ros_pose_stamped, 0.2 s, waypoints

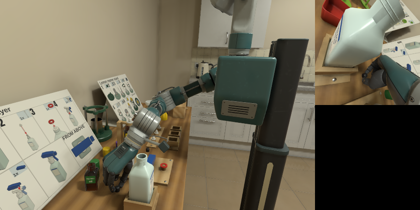R 357 326 17, 16 -6 -99, 38 92 0, 4, tips 15 34 125, 15 61 126, 6 44 74, -10 40 66, -21 39 59. Base. Camera 73 730 420, 35 -90 -27, -93 -37 3
pose: {position: {x: 0.3572, y: 0.3262, z: 0.0167}, orientation: {x: 0.195, y: 0.977, z: -0.015, w: 0.085}}
gripper: {position: 0.0041}
thumb: {thumb_x: 0.0149, thumb_y: 0.0336, thumb_z: 0.1252}
index: {index_x: 0.0153, index_y: 0.0615, index_z: 0.1260}
middle: {middle_x: 0.0064, middle_y: 0.0438, middle_z: 0.0743}
ring: {ring_x: -0.0100, ring_y: 0.0401, ring_z: 0.0662}
little: {little_x: -0.0209, little_y: 0.0394, little_z: 0.0594}
base: {forward: 0.0000, left: 0.0000, turn_left: 0.000}

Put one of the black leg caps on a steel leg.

pose: {position: {x: 0.3572, y: 0.3264, z: 0.0165}, orientation: {x: 0.195, y: 0.977, z: -0.015, w: 0.085}}
gripper: {position: 0.0006}
thumb: {thumb_x: 0.0159, thumb_y: 0.0426, thumb_z: 0.1222}
index: {index_x: 0.0163, index_y: 0.0525, index_z: 0.1230}
middle: {middle_x: 0.0064, middle_y: 0.0438, middle_z: 0.0713}
ring: {ring_x: -0.0100, ring_y: 0.0401, ring_z: 0.0632}
little: {little_x: -0.0209, little_y: 0.0394, little_z: 0.0574}
base: {forward: -0.0002, left: -0.0001, turn_left: 0.000}
